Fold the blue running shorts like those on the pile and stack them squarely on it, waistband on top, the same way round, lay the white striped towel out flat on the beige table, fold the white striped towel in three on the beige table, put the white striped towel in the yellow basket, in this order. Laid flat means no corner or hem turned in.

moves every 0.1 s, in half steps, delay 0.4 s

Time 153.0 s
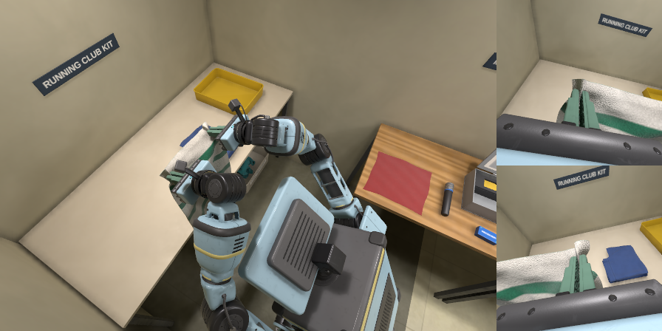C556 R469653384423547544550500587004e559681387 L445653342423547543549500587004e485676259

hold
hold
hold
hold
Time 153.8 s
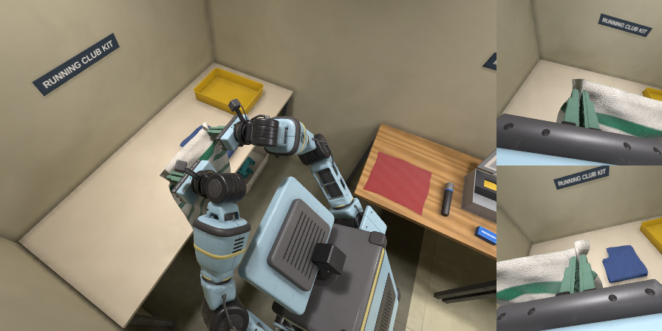C556 R469653384423547544550500587004e559681387 L445653342423547543549500587004e485676259

hold
hold
hold
hold
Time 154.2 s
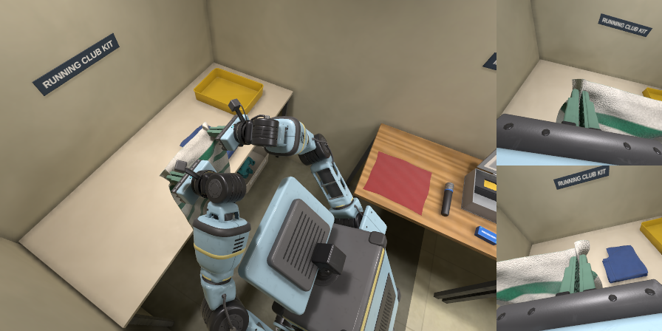C556 R469653384423547544550500587004e559681387 L445653342423547543549500587004e485676259

hold
hold
hold
hold
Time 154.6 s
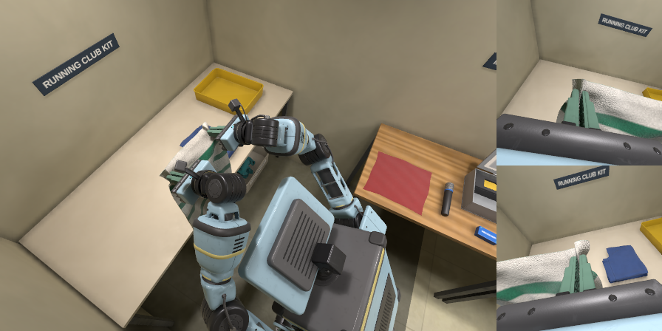C556 R469653384423547544550500587004e559681387 L445653342423547543549500587004e485676259

hold
hold
hold
hold
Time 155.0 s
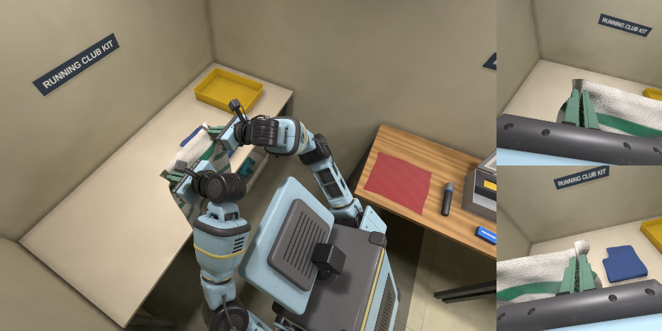C556 R469653384423547544550500587004e559681387 L445653342423547543549500587004e485676259

hold
hold
hold
hold
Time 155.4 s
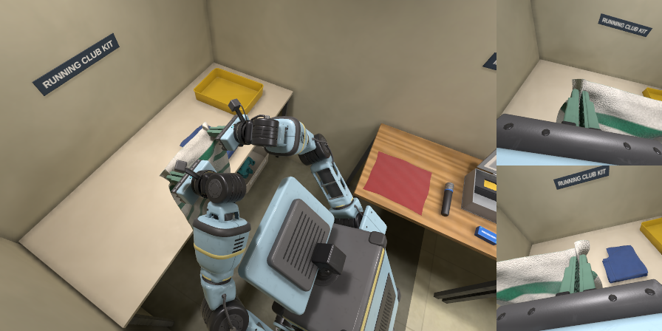C556 R469653384423547544550500587004e559681387 L445653342423547543549500587004e485676259

hold
R500518500499500496500 L499518498499500496500
R499538498495500493500 L499538496495500493500
R496556495494500491500 L494558496494500491500
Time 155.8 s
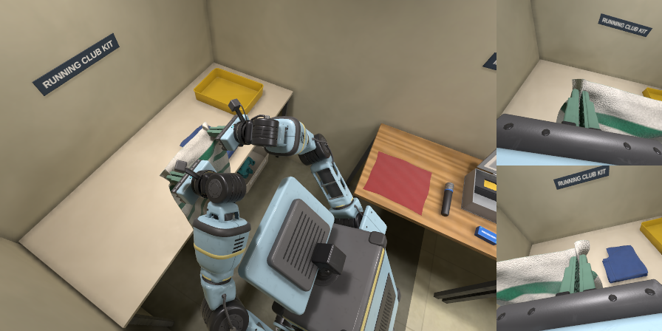C556 R469653384423547544550500587004e559681387 L445653342423547543549500587004e485676259

R496568495493500488500 L494570496493500488500
R496576495492500486500 L494576491492500486500
R498576494492500486500e497526519 L496576491492500486500
R498576494492500486500e496524517 L497576493492500486500
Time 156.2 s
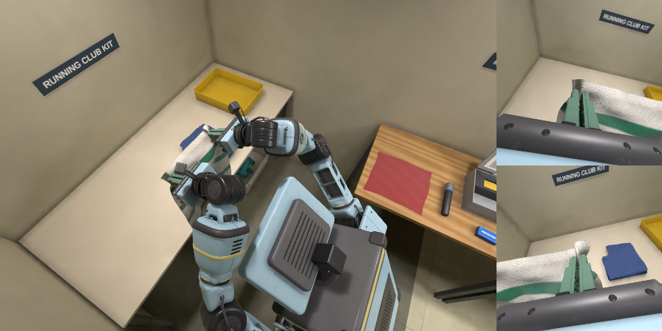C556 R469657383425549543550500587004e558683388 L445657342424550543549500587004e483677258

R498576494492500486500e493526516 L495574493492500486500
R497576493492500486500 L495574493492500486500
R497574493492500486500 L495576493492500486500
R498574494492500486500 L497576493493500488500
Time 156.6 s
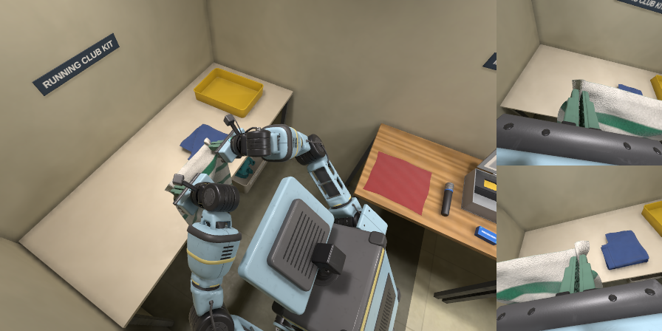C556 R468672382430558541550500587004e557689393 L444672340430558541550500587004e476684254

R498574494493500488500 L497574493493500488500
R497576493493500488500 L497576493492500486500
R497574493493500488500e493526509 L496574491492500486500
R497572493493500488500 L496574491493500488500
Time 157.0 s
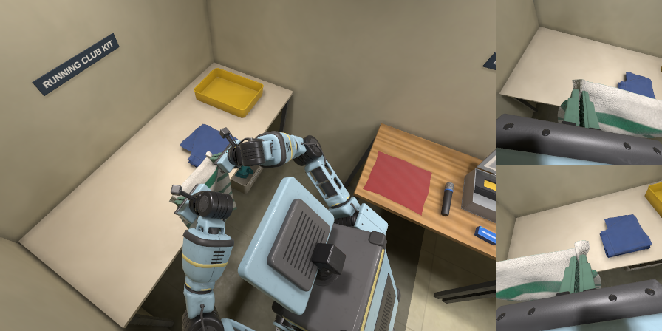C556 R468689381436568537550500586004e555695396 L443689339436568537550500586004e470691252

R498574490493500488500 L497574493493500488500
R498576490492500486500 L497574493493500488500
R497574493493500488500 L497574493493498488500
R497572493493500488500 L497574493493498488500
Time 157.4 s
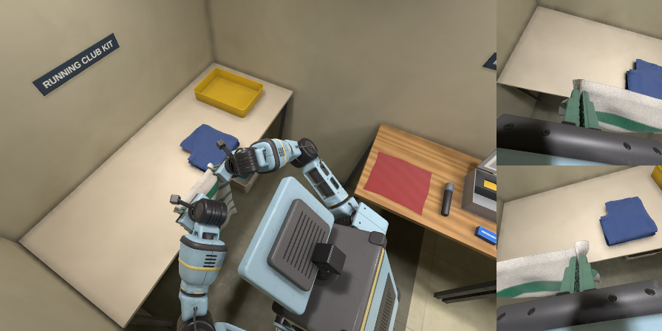C556 R467705380443575534551500586004e554702399 L442705337443575533551500586004e465698250

R497572493493500488500e493530505 L497572493493500488500
R497572493493498488500e493526503 L499572492493500488500
R497574493493498488500e493530503 L499574492493500488500
R497574493491500489500 L497574493493500488500
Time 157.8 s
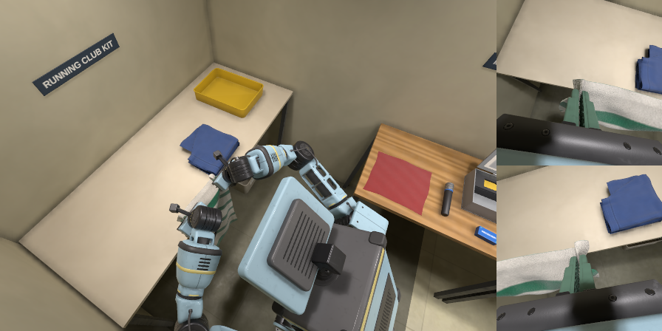C556 R466724377452583529551500586004e551712400 L441724335451582529550500586004e460708248

R499576492492500486500 L495574493492500486500
R498572494493500488500 L495572493492500486500
R497572493493500488500 L497572493493500488500
R497572493493500488500 L498574494493500488500
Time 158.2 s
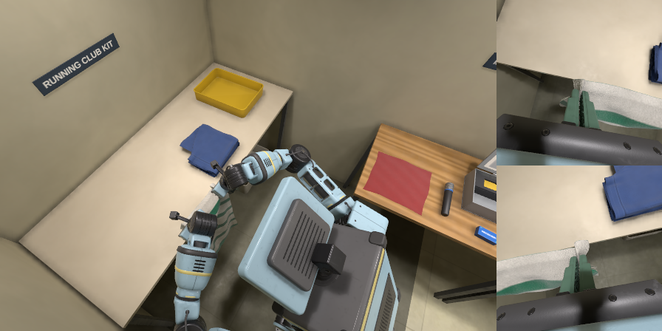C556 R466738376458587525550499586004e550716401 L441738334458587525550500586004e458714247

R498572494493500488500e492530497 L498572494493500488500
R497566497493500488500e494524496 L498564494493500488500
R499556496494500490500 L496556495494500490500
R499542496495500493500 L497544497495498493500
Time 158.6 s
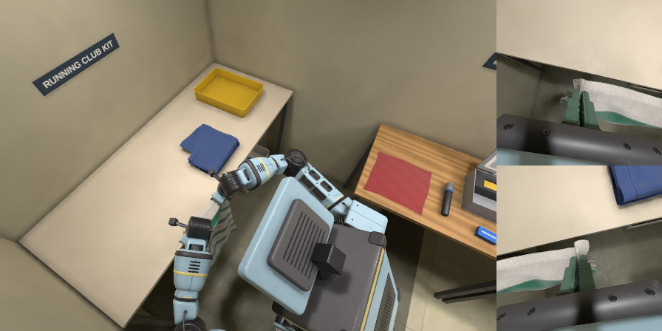C556 R465756374468593519551500586004e547727400 L440756332468593519551500586004e456724246

R499532496498500494500 L499534498496498495500
R499516498 L500514500
hold
L500500500500500500500
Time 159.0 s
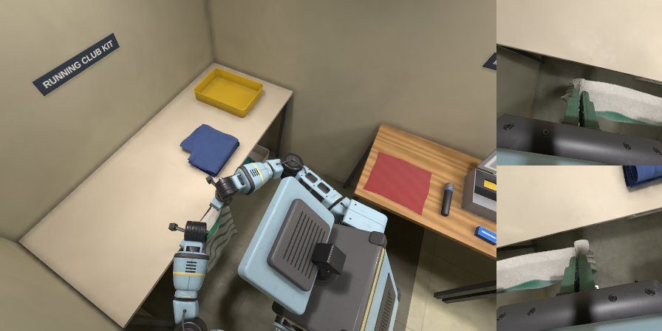C556 R464769373476596514551500586004e545732399 L439770331476596514551500586004e456730247

hold
hold
hold
hold
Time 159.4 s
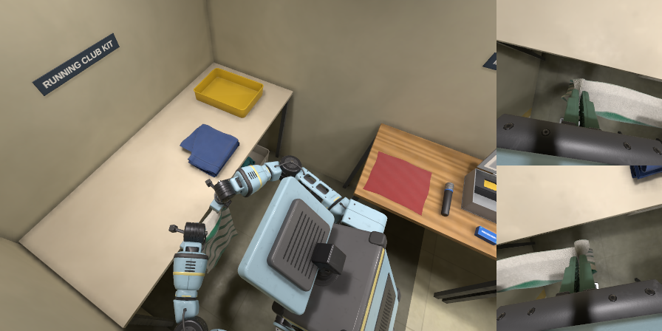C556 R464773373478597514551499586004e545733399 L439773331477597513550500586004e456731247

hold
B503500500
B512500500
B524500499
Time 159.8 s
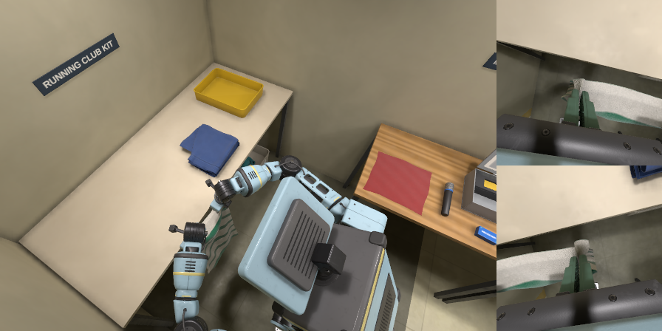C556 R464773373478596514551500586004e545733399 L439773331478597513551500586004e456731247

B537500499
L494504502 B547500499
B555500500
B560500500
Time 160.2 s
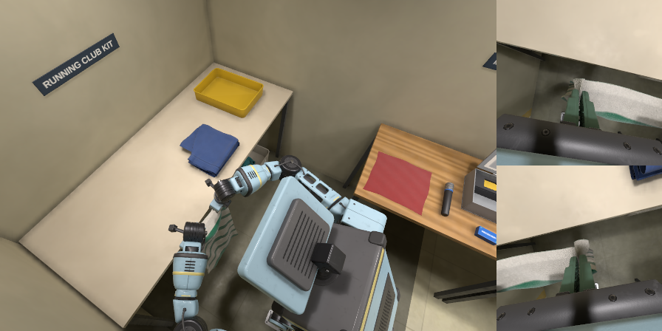C556 R462772374477596514551500586004e540733402 L437772332477596514551500586004e452731250

B564500499
B564499499
B564499499
B559500499
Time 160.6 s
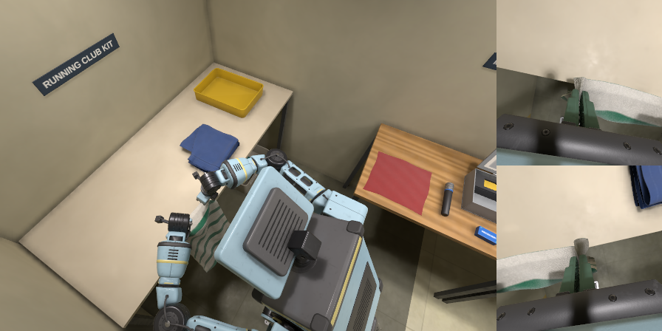C556 R446773384478596514551500586004e527733410 L421773342477596513551500586004e438731258

B553500499
B545500499
B534500500
B522500500
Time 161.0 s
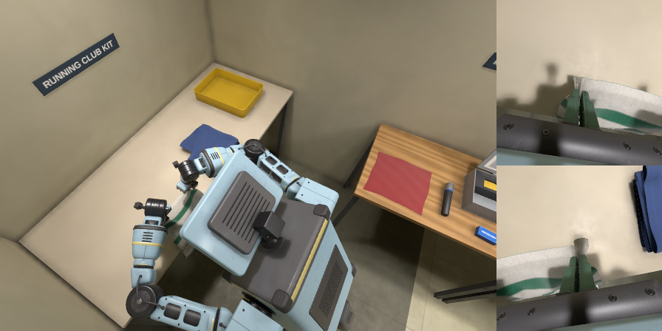C556 R422773399478597514551499586004e503733424 L397773357478597513551500586004e413731273

B510500500
hold
hold
hold
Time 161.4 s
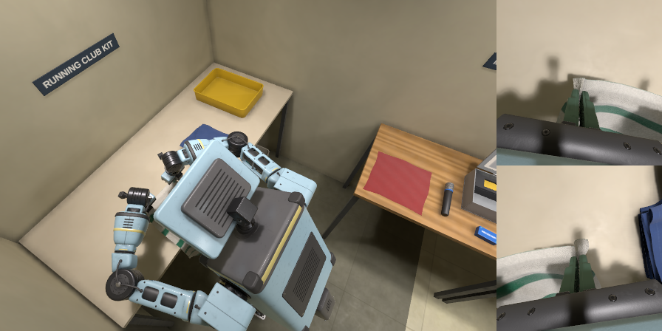C556 R405773410478597514552500586004e486733435 L380773368478597513551500586004e396731283

hold
hold
hold
hold
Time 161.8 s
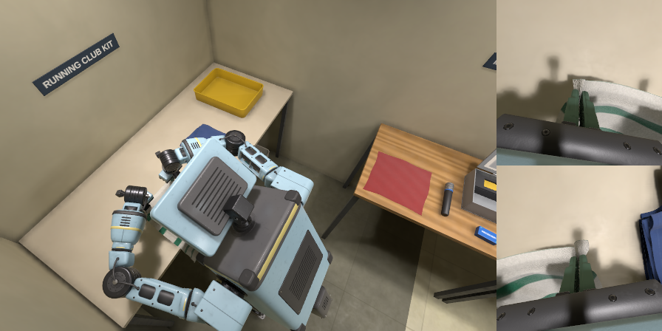C556 R403772410478596514552499586004e484733436 L378772368478597514551500586004e394731285

hold
hold
hold
hold
